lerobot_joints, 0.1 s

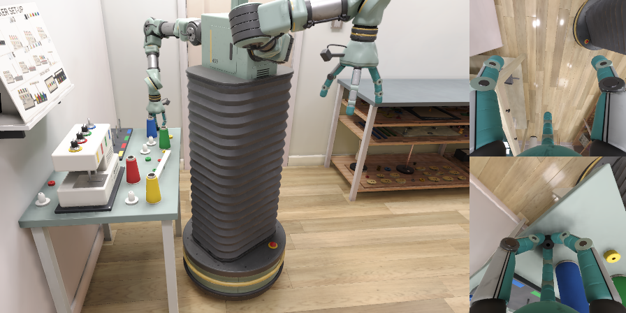R joints -6 90 -61 122 50 -45 -5, 151 -463 16, 0 0 -100, 26 97 0, 14, tips 0 -14 146, 13 7 146, -14 8 146. L joints 106 24 65 110 25 127 85, 164 586 441, 0 0 -100, 0 -100 0, 142, tips 0 82 147, 71 -41 147, -71 -41 147. Torso joints 407. Base. Camera 956 997 698, -61 -65 -46, -74 67 3
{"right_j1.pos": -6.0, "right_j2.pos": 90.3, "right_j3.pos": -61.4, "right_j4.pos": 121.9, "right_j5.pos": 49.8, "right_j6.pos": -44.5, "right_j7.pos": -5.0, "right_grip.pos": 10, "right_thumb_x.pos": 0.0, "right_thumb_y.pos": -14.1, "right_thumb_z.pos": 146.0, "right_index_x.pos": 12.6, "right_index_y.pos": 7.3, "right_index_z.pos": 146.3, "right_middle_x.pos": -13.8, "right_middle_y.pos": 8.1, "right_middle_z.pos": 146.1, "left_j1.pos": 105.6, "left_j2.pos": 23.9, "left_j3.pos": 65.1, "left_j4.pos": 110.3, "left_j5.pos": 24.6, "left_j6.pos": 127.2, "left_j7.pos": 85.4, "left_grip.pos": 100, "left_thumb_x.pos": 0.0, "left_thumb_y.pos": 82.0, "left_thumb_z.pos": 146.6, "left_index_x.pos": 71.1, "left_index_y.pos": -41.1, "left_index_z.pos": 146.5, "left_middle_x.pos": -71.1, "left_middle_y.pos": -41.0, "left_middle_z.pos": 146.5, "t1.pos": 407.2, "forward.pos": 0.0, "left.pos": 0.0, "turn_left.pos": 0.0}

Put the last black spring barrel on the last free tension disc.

{"right_j1.pos": -5.2, "right_j2.pos": 94.7, "right_j3.pos": -60.2, "right_j4.pos": 124.6, "right_j5.pos": 54.4, "right_j6.pos": -43.1, "right_j7.pos": -9.5, "right_grip.pos": 0, "right_thumb_x.pos": 0.0, "right_thumb_y.pos": -5.7, "right_thumb_z.pos": 142.2, "right_index_x.pos": 1.9, "right_index_y.pos": 1.7, "right_index_z.pos": 140.7, "right_middle_x.pos": -3.0, "right_middle_y.pos": 1.6, "right_middle_z.pos": 140.1, "left_j1.pos": 105.6, "left_j2.pos": 23.9, "left_j3.pos": 65.1, "left_j4.pos": 110.3, "left_j5.pos": 24.6, "left_j6.pos": 127.2, "left_j7.pos": 85.4, "left_grip.pos": 100, "left_thumb_x.pos": 0.0, "left_thumb_y.pos": 82.0, "left_thumb_z.pos": 146.6, "left_index_x.pos": 71.1, "left_index_y.pos": -41.1, "left_index_z.pos": 146.5, "left_middle_x.pos": -71.1, "left_middle_y.pos": -41.0, "left_middle_z.pos": 146.5, "t1.pos": 407.2, "forward.pos": 0.0, "left.pos": 0.2, "turn_left.pos": 0.0}
